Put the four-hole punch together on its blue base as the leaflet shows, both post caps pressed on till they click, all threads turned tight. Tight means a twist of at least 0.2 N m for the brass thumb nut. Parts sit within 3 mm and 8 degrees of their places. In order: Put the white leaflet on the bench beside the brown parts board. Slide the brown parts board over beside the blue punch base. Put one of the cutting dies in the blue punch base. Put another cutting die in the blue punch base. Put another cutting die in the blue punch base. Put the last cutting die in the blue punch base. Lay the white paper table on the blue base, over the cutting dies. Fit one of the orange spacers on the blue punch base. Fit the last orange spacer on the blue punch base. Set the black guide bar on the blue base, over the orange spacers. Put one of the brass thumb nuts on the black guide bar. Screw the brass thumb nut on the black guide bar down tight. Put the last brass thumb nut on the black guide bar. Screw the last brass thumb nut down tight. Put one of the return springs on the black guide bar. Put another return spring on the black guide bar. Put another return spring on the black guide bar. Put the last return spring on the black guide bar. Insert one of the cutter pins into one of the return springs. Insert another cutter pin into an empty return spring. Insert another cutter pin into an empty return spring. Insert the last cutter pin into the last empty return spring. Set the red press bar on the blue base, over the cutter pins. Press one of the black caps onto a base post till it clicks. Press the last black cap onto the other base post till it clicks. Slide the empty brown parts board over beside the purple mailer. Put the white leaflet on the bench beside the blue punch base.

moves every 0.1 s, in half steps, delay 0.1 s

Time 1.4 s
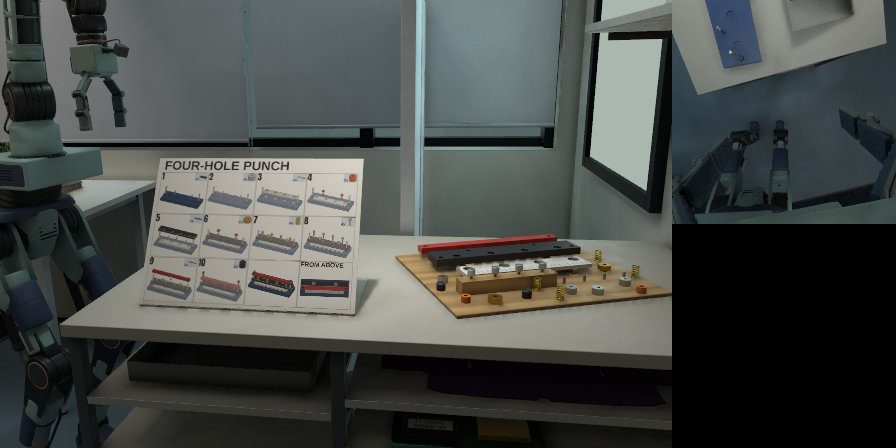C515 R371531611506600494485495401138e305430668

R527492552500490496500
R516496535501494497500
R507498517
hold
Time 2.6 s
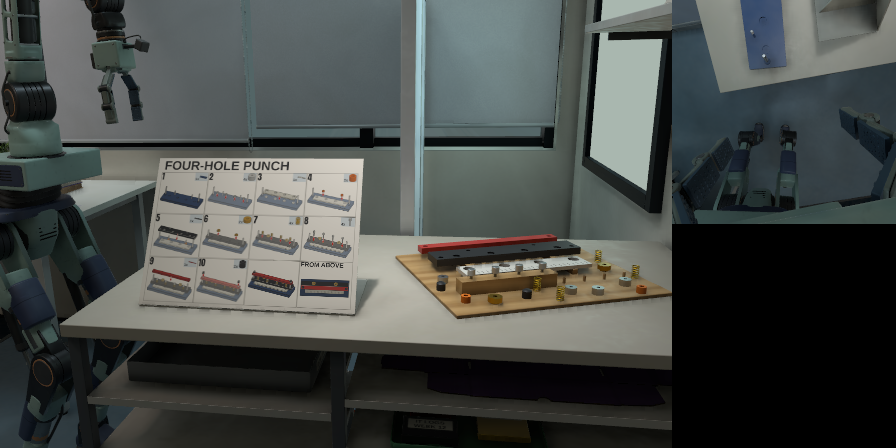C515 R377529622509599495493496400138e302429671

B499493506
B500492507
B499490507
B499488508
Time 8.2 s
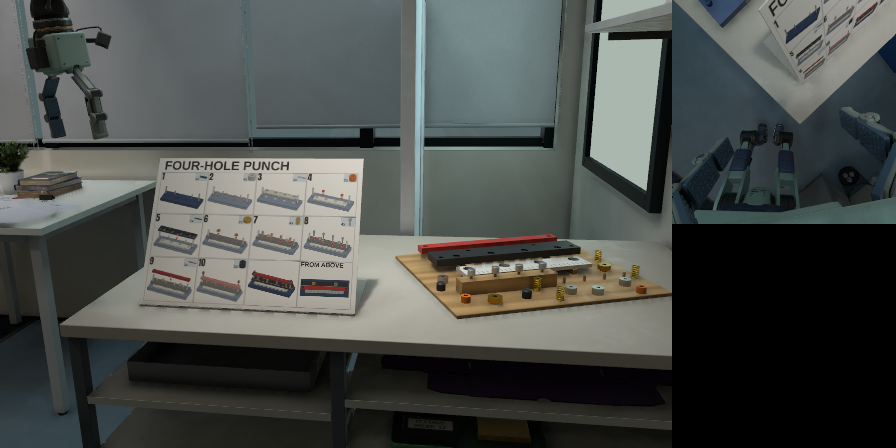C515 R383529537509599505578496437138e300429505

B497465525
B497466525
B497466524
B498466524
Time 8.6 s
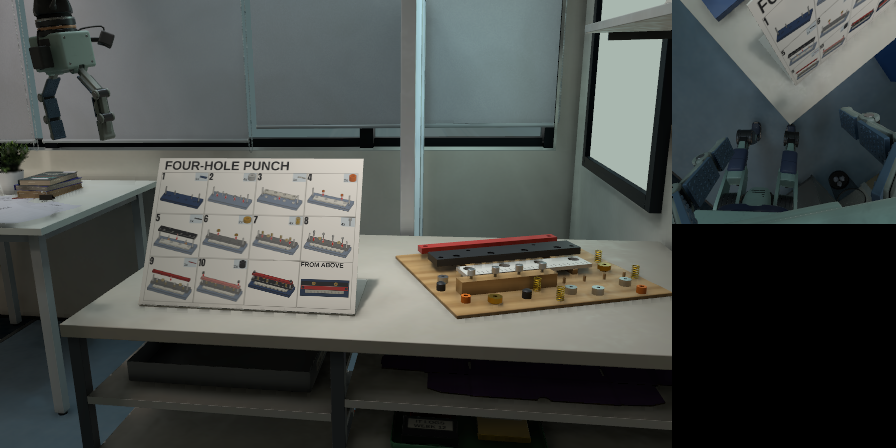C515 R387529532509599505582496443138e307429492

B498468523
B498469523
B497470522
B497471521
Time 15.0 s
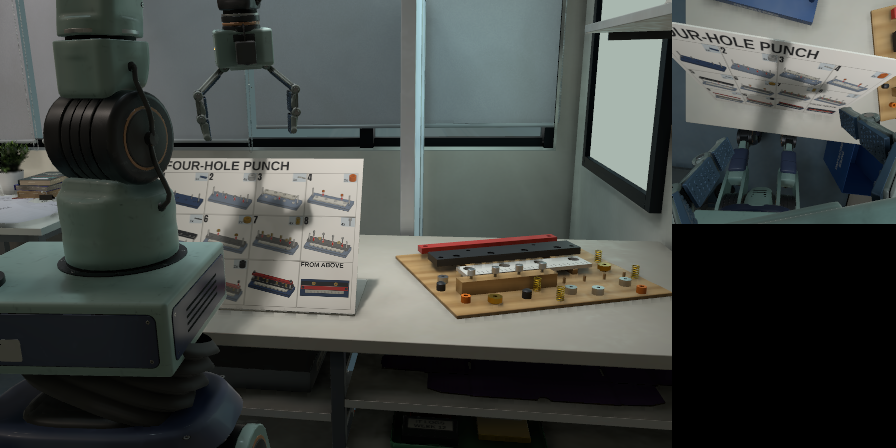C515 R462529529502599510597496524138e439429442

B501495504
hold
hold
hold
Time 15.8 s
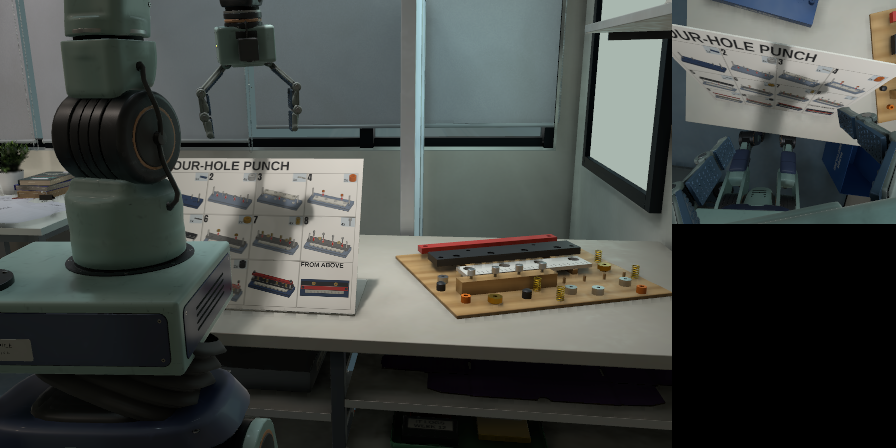C515 R463528529501599510597496525136e441429442

R501444502500502500460
R498456507503510497460
R495478515506522493460
R489500528510542487467
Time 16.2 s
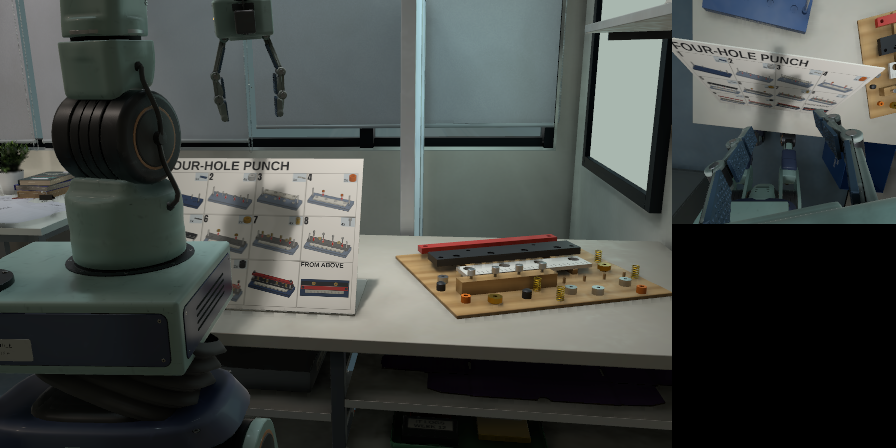C515 R463517530504599512598494520076e439429439

R487514539515562479500
R483522545516570475500
R482526548513574473500
R485530551511574472500
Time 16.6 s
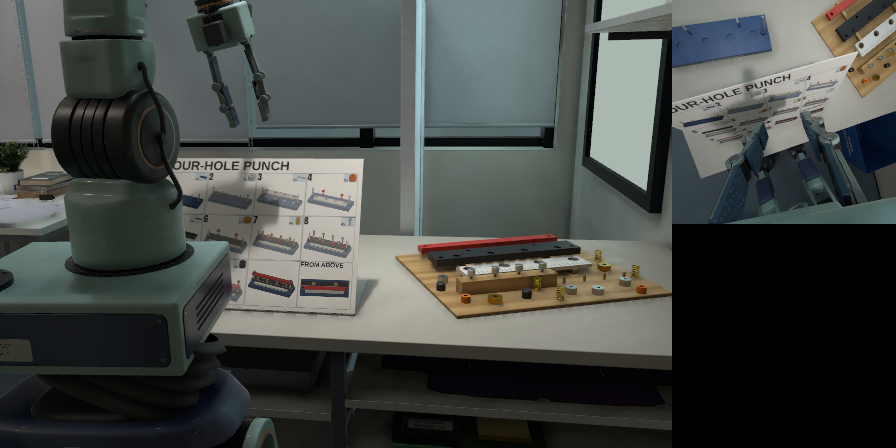C515 R460520538525596515594479474051e439429442

R485532551508576471500
R484532553504578471500
R487534554501580470500
R489538556497578469500
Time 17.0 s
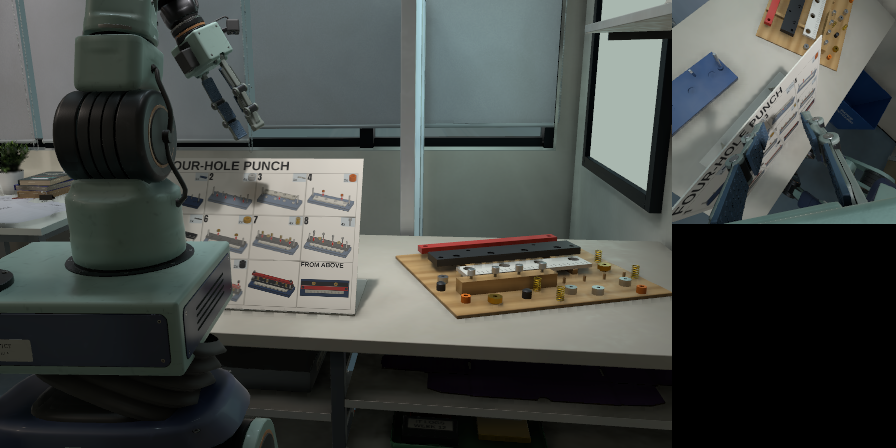C515 R456526549549587496558464427051e440435467

R492538552493578471500
R495536547491572476500
R498532539490560480500
R501526525492544486500
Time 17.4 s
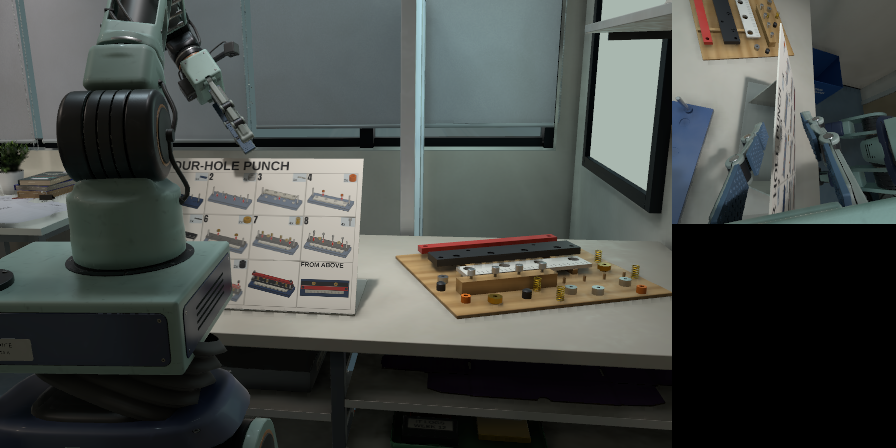C515 R455534561553575462504453412051e434459500

R502520512496526491500
R505510502499514496500
hold
R503500501500500500500
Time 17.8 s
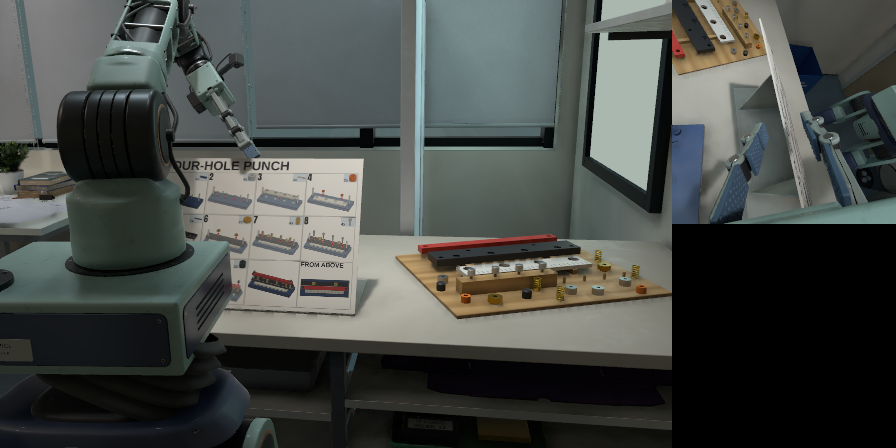C515 R455538563549571450485450415051e432476512

R500500500
hold
hold
hold
R500506496501500502500
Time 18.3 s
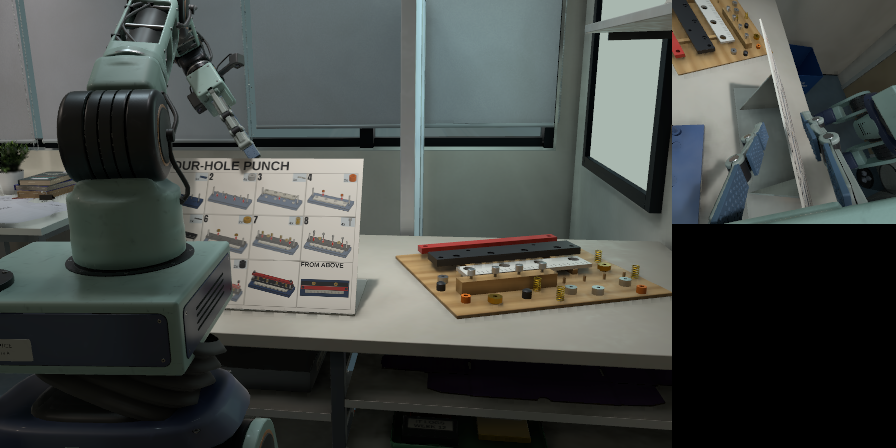C515 R455538563550571450485450415051e432476512

R502514489
R506522483501500502500
R510526481
R512524482
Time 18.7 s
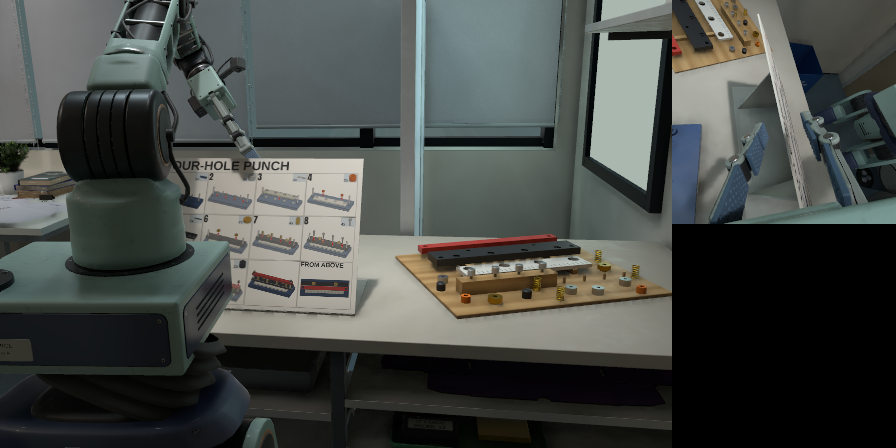C515 R456540561549572450485450414051e433474511

R512518487
R507514491
R505508496
hold
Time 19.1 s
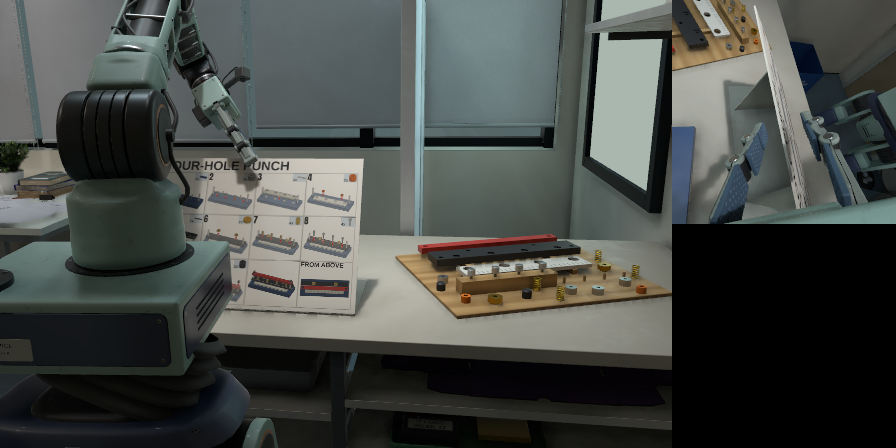C515 R458545558549572450486450414051e434471509

R502500499
R499500498500500500460
R500500500500500500460
R500500500500500500460
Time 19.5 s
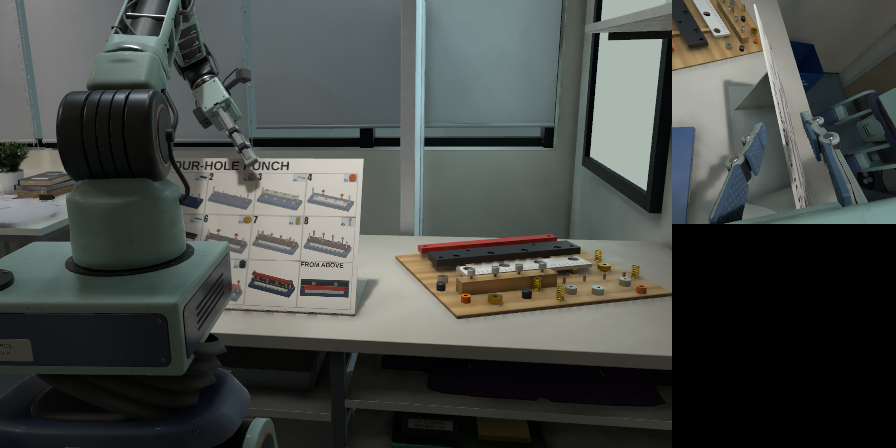C515 R458545558549572450486450414050e434471509

R500500500500500500460
R500500500500500500468
hold
hold
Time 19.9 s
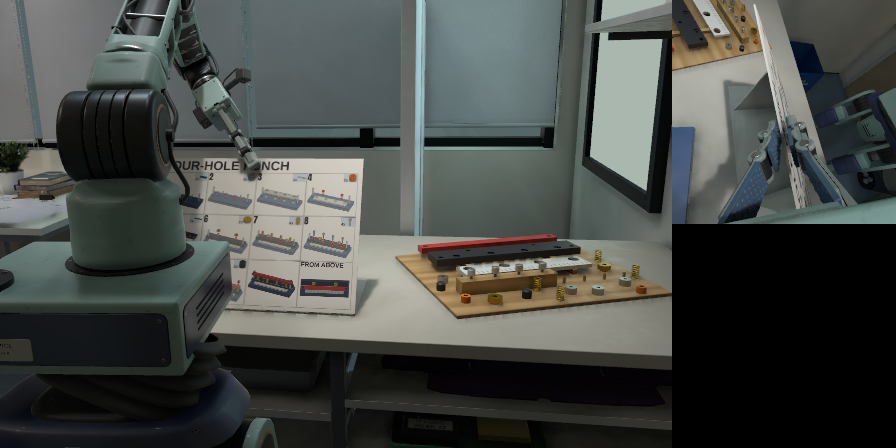C515 R458545558549572450486450414004e434471509

hold
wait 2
R500490500
R500478500
R503462497e510486492
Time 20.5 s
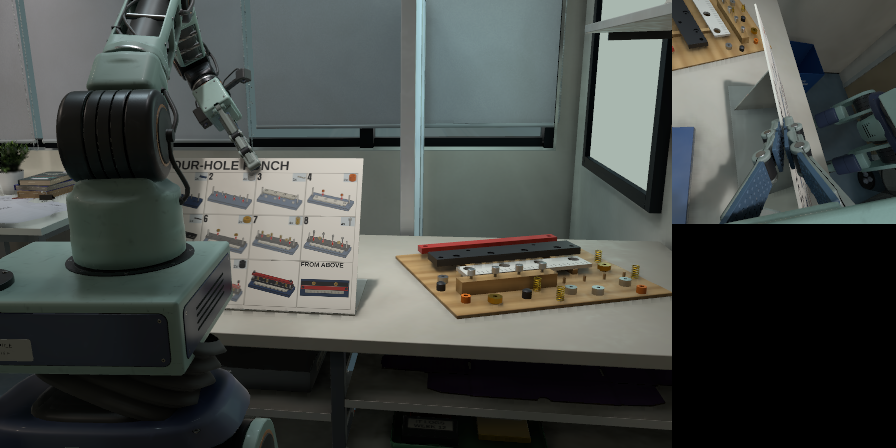C515 R458545558549572450485450414003e434471509

R509452495
R528448485498498501500
R546450474
R564456460497496499500
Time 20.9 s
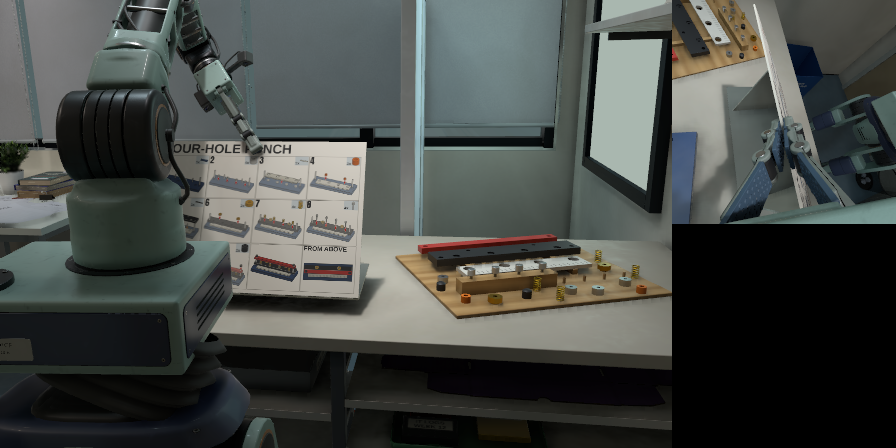C515 R461536557549572451487451414003e437466506

R575462456497496499500
R581468454499496498500
R581476454500496500500
R580484452498494501500
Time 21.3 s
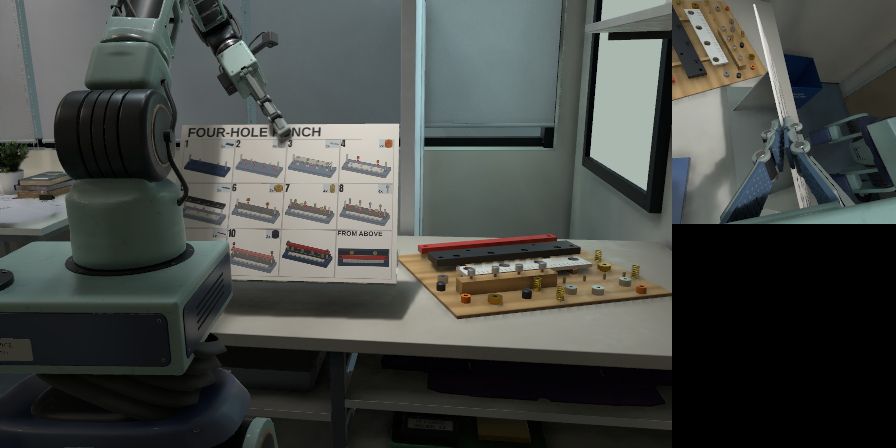C515 R477528548551572453489451414003e442455496

R582490453498494501500
R583494455498496501500
R584496457498496501500
R586498456497494499500e529480465
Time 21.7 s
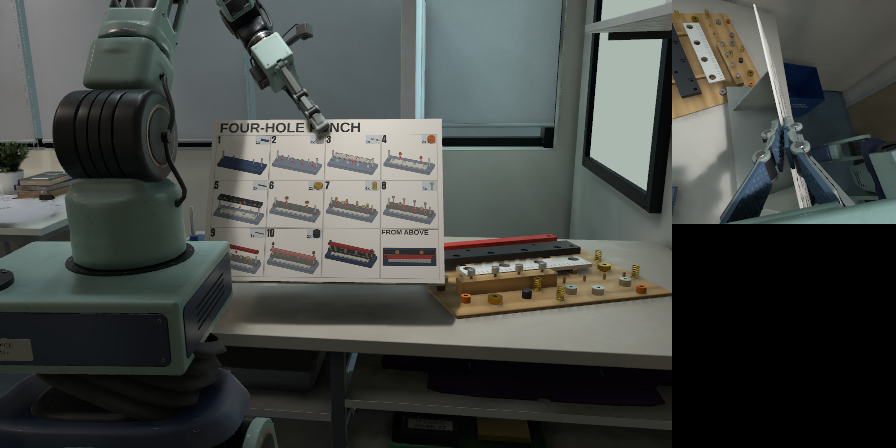C515 R495526538553572455493451413003e448447487

R585498458499492498500e527482466
R587498460500494500500
R586498462498494501500
R589498463498492501500
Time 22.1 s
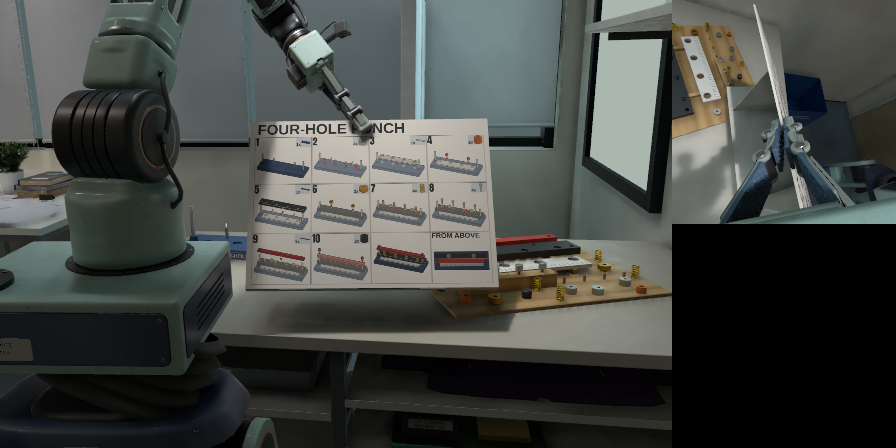C515 R514525529555572458498451413003e453443479

R589498463500492500500
R589498463500492500500
R589500465497492499500
R588498468497492499500
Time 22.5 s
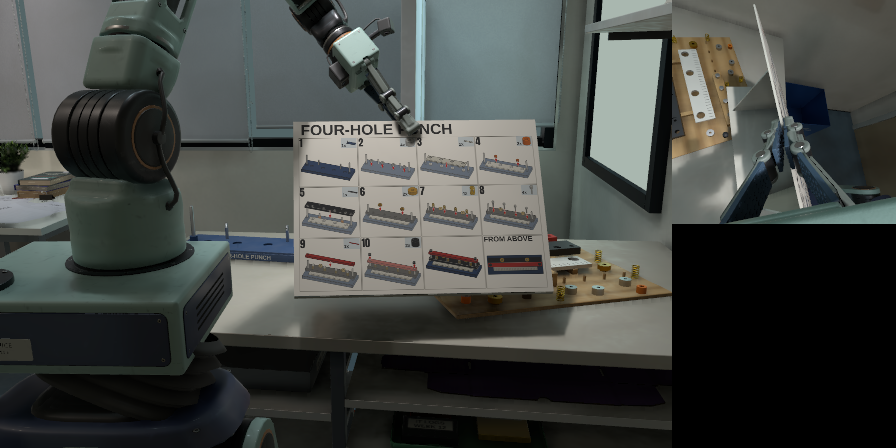C515 R534526521558572462503451413003e458442475

R589498470499490498500
R591498469500490500500
R591498469500492500500
R591498469499492498500
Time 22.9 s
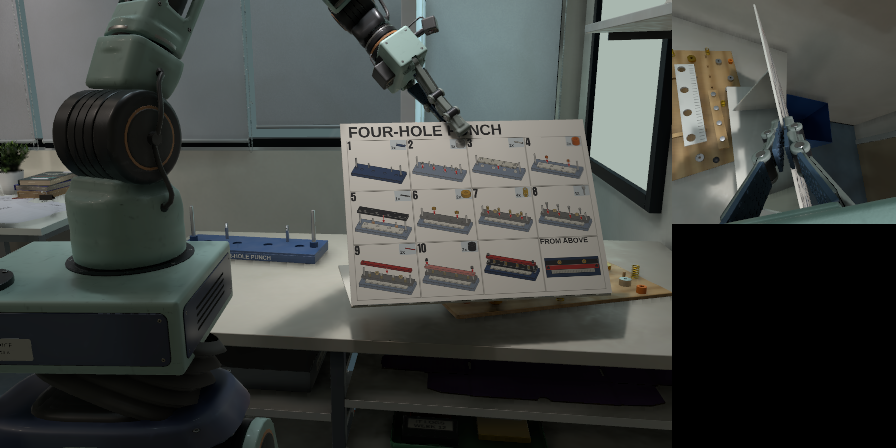C515 R554526514560572466509451413003e464442473

R589500470499490498500
R590498471499490498500e542512488
R592498473500490500500e545516489
R592500473500490500500e542518492
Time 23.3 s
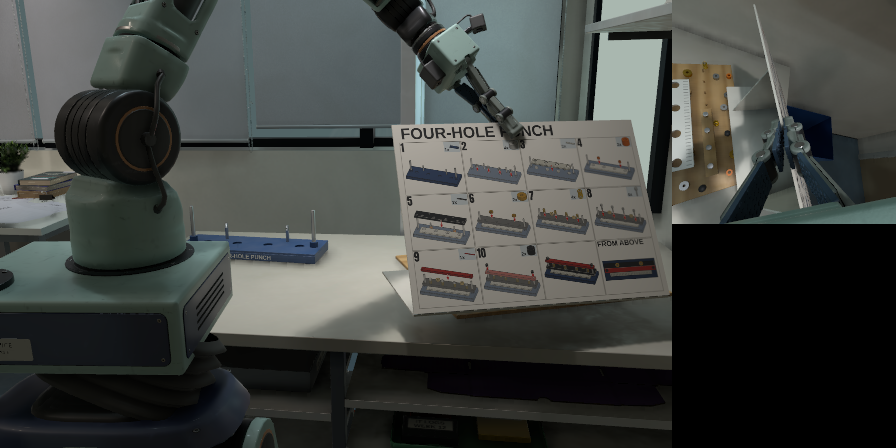C515 R574526508563572470515451414003e472445471

R590500473499488498500e544520491
R590498473499488496500
R590498473499490498500
R581502477500492500500
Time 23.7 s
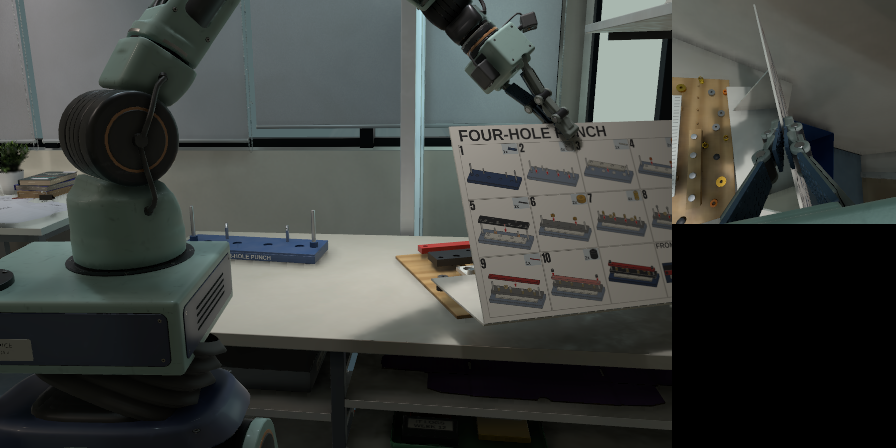C515 R594526502565572475522451415003e482449469

R572508481499492498500
R554528483499492496500
R536548488
R516554496
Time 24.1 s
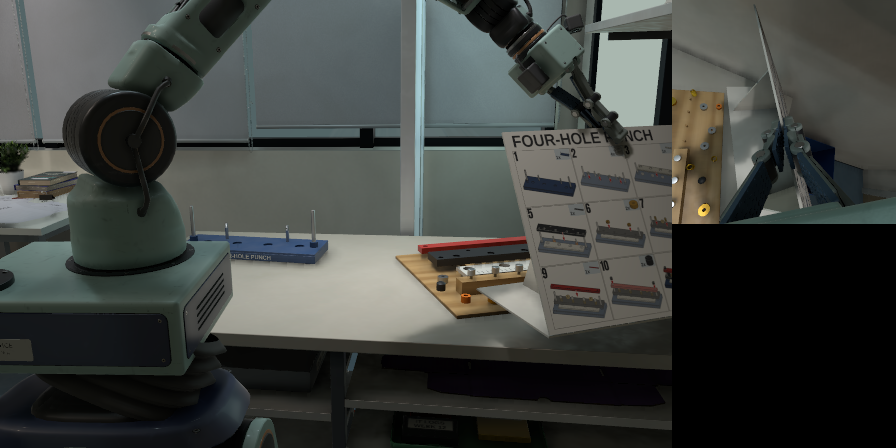C515 R610529497566572479527451417003e492455468

R503546501498500501500
R496534501
R496524500
hold
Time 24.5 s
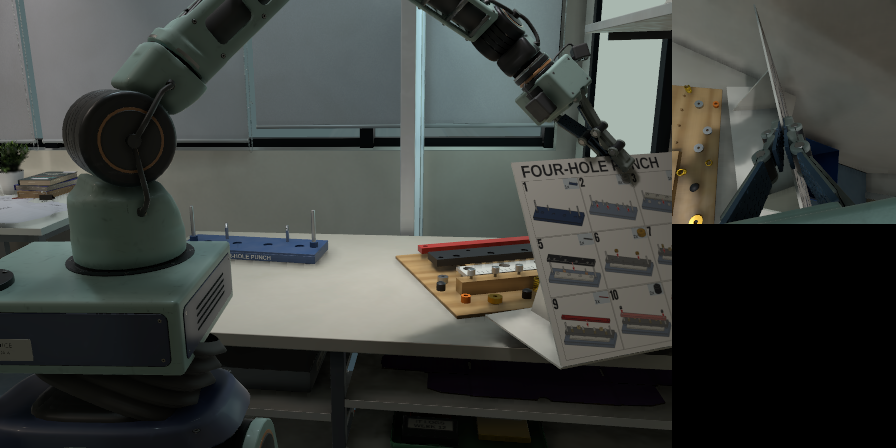C515 R612540497566572480527451417003e495459470

R498500501
hold
hold
hold
hold
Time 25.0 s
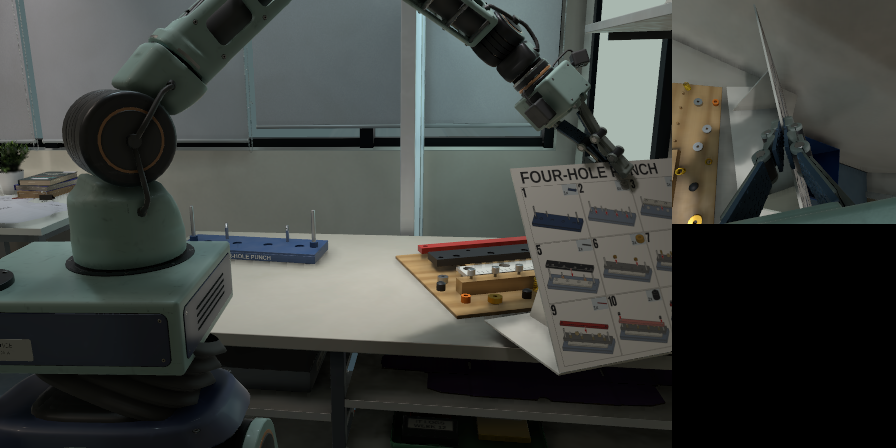C515 R612541497566572480528451417003e495460470

hold
R502502499
R504506499499502498500
R506512498
R504516500500502500500
R504516499
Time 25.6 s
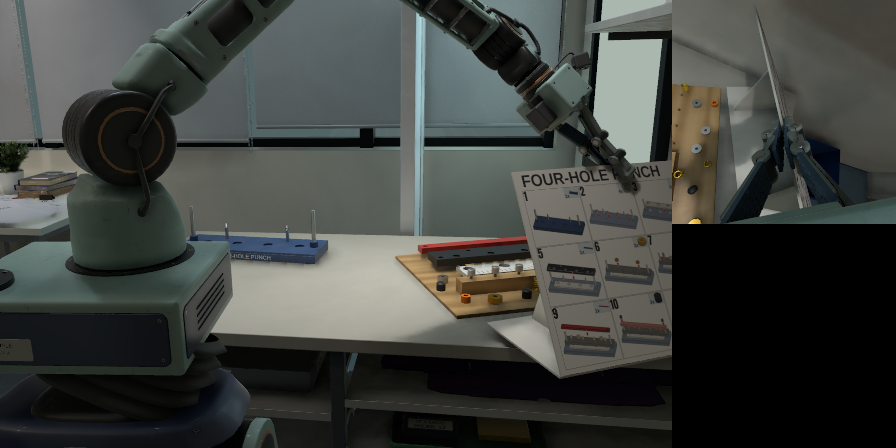C515 R613543497567572479526451417003e495461471

R501512497
R499510498498500501500
R500506500
hold
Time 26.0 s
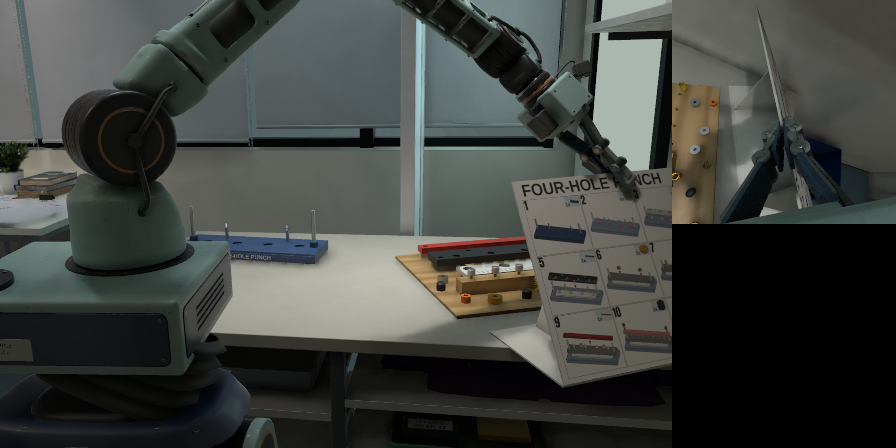C515 R614545496567572479526451417003e496462472

hold
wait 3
R500506500501500502534
hold
R502504499500500500500
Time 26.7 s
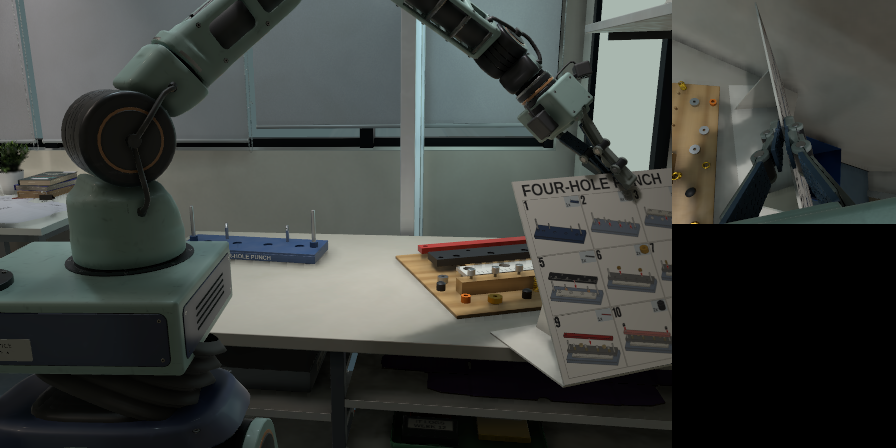C515 R614546497566572479526451417010e497463472

R500498500
hold
hold
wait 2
R491488504
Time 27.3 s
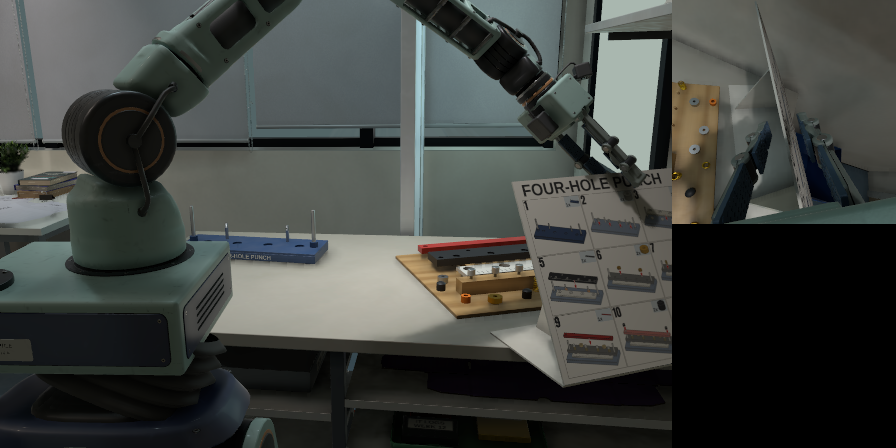C515 R614546496566572479526451417040e497463472

R477476507
R464464512
R455462517501498502500
R447480534501488508500
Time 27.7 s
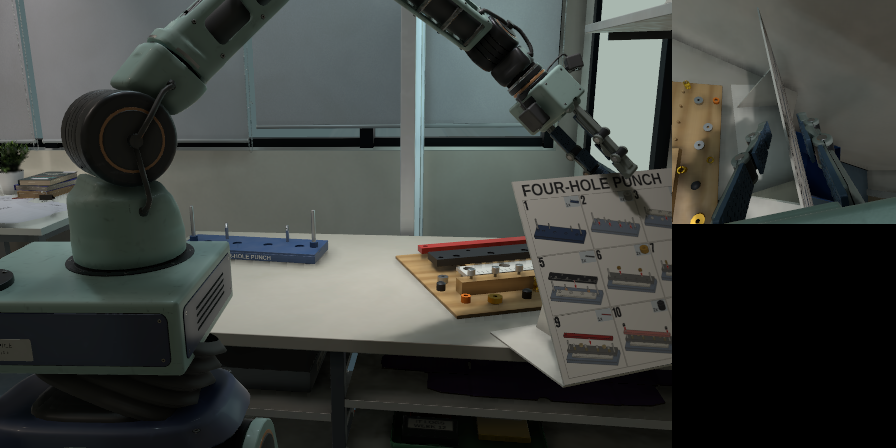C515 R609542498566572479526451417040e493459472

R436502546501476513500
R428520558502468516500e481472473
R421530567502464521484e489478472
R422536569501462523500e498488477
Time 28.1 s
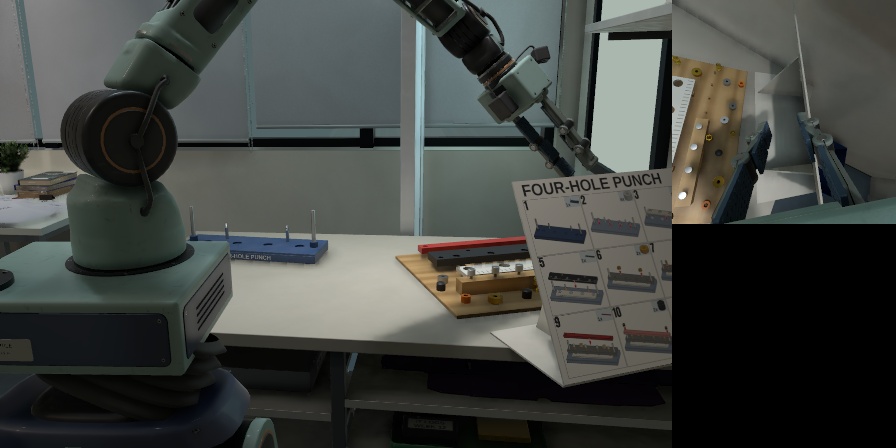C515 R595541507563577490543455422040e486451468

R423542573499462524500e504496483
R423544573498462522500e513502489
R425544572498462522500
R425546572496462523500
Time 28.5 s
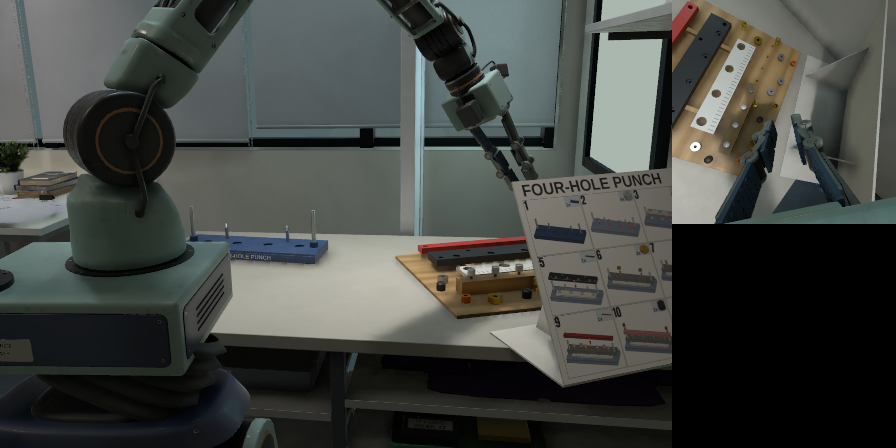C515 R580548521553585503566461436024e487450464

R427548571494462524500
R428548575493462522500
R430548573493464522500
R428550573491466521500
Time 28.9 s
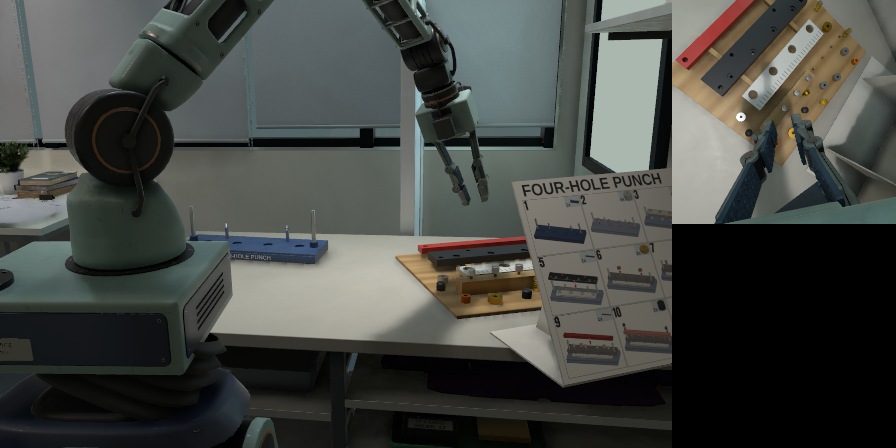C515 R562559538533593513589473463024e492455466

R430550573488466520500
R427554576488464520500
R430554574488466520500
R432556574488468518500
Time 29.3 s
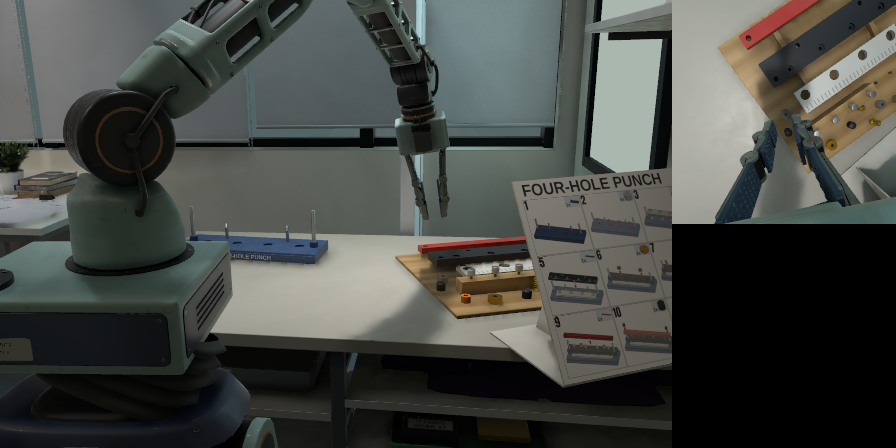C515 R546570554515598511598486490024e497466476

R433558571487468516500
R442552559489472511500
R455544545490480508500
R471532531494488507500
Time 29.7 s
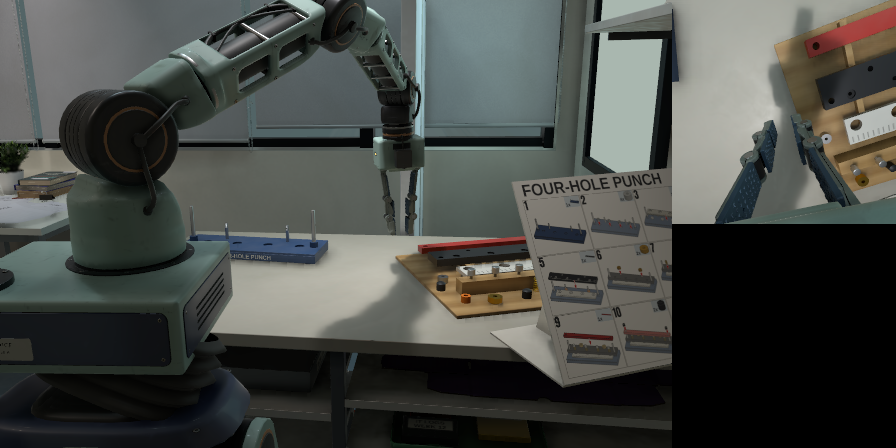C515 R532582569502600503599498514024e498483490

R486524518499494503500
R496512506500498500500
hold
hold
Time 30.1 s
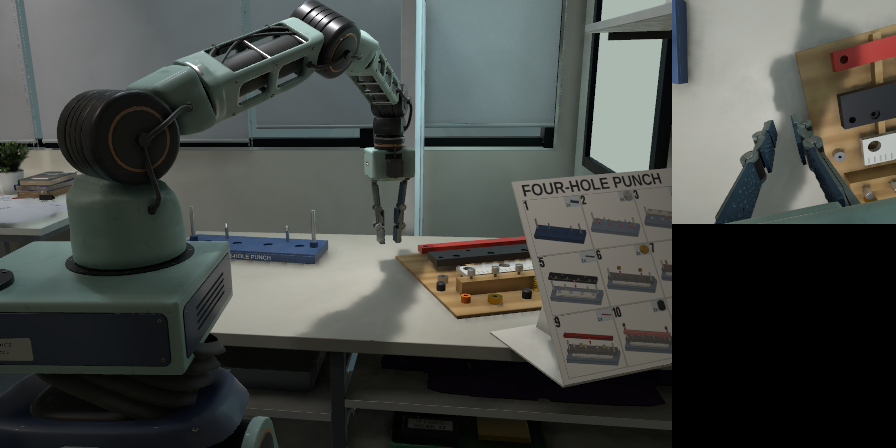C515 R528587573499600500598501520024e496491496

hold
hold
B500497500
B499491500
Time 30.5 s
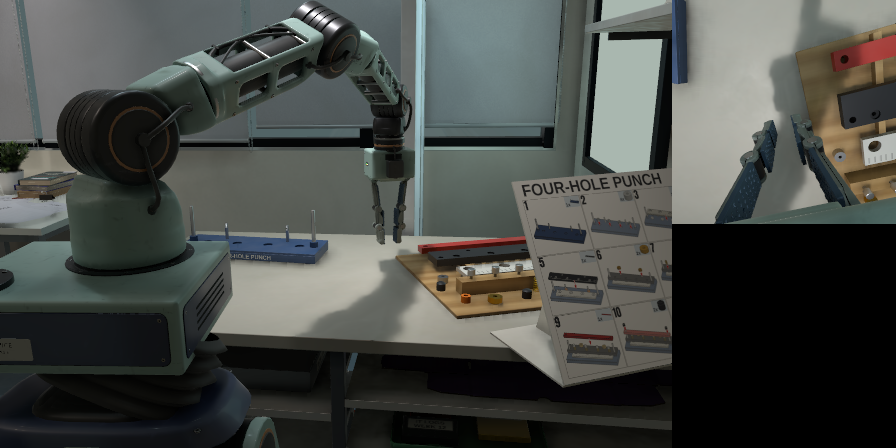C515 R528587573499600500598501520024e496491496

B498485499
B498479499
R500500500 B498474499
B497470499
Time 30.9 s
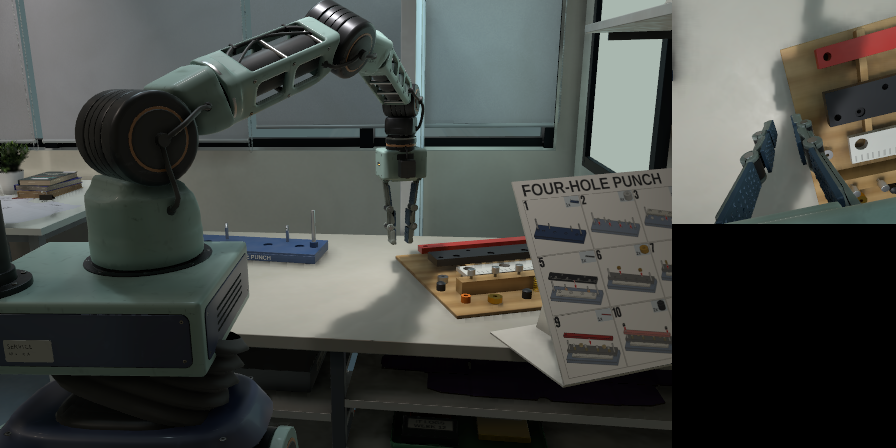C515 R535587572499600500598501520024e502491495

B497468499
B497466499
B497465499
B496465499
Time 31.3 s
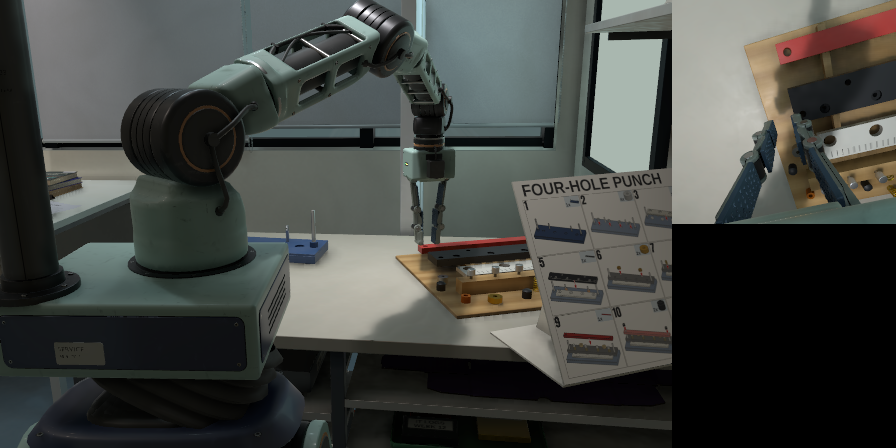C515 R548587570499600500598501520024e516491492

B497467499
B497470499
B498475499
B498479499
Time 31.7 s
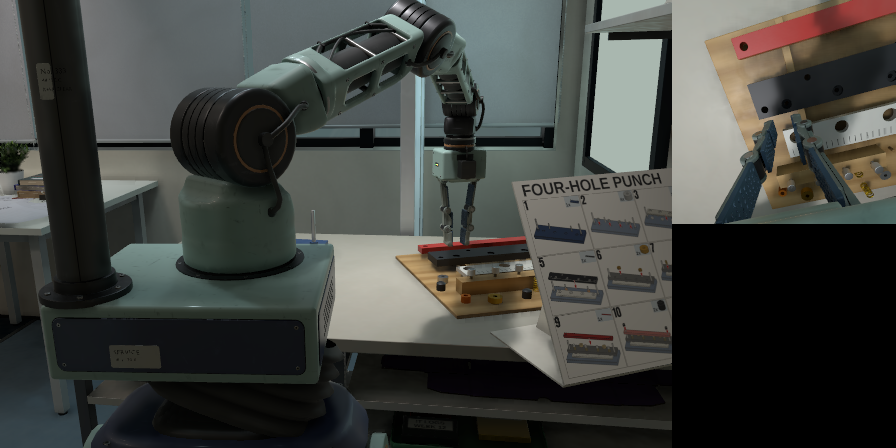C515 R563587567499600500598501519024e531491490

B498484499
B499490500
hold
hold
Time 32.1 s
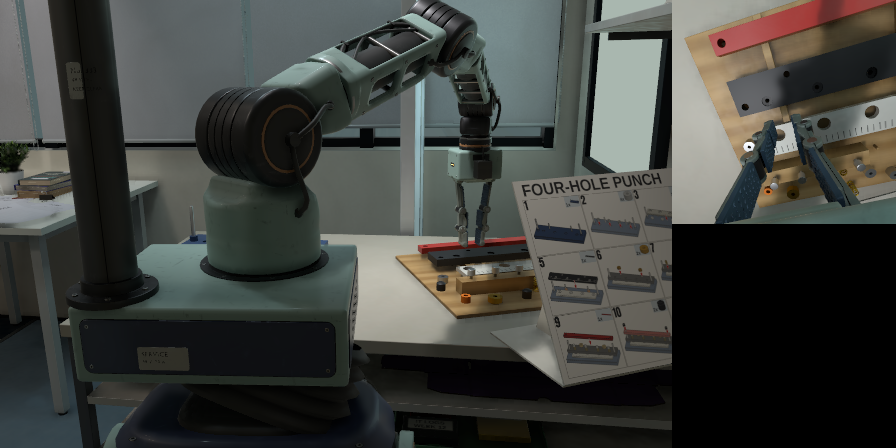C515 R571587565499600500598501519024e538491488

hold
hold
hold
R500502500
R500508500
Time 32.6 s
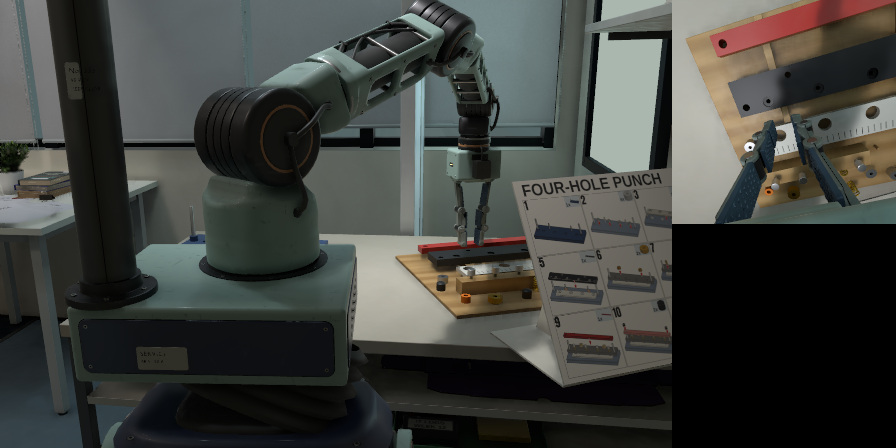C515 R570587566499600500598501519024e538491488

R503518501
R503530501
R503538501
R503540501
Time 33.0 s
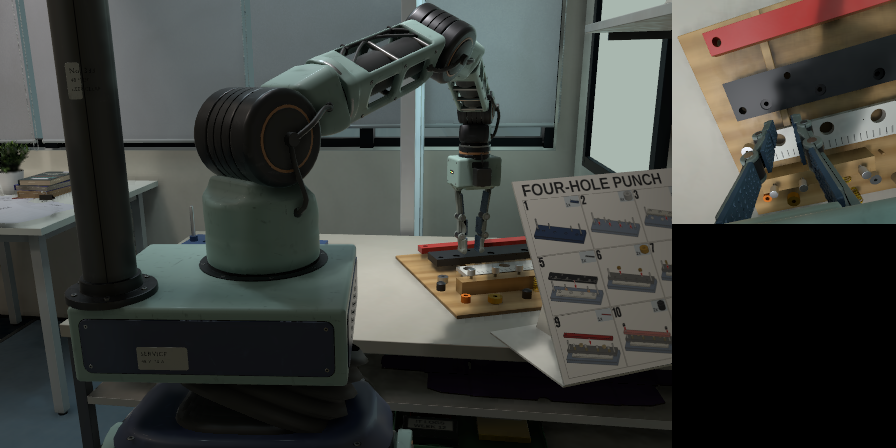C515 R571592566499600500598501519024e538493489

R502540499
R502534499
R500526500
R500516500
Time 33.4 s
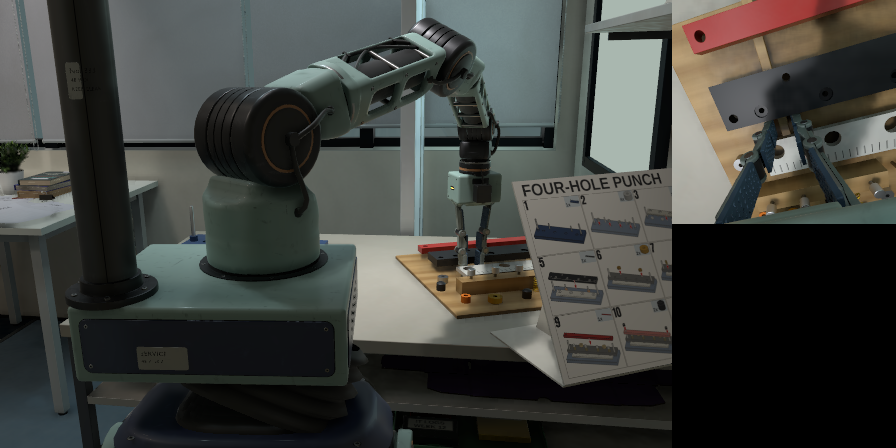C515 R571599566499600500598501519024e539498491

R500510500
hold
R500502500
R500500500499500498476
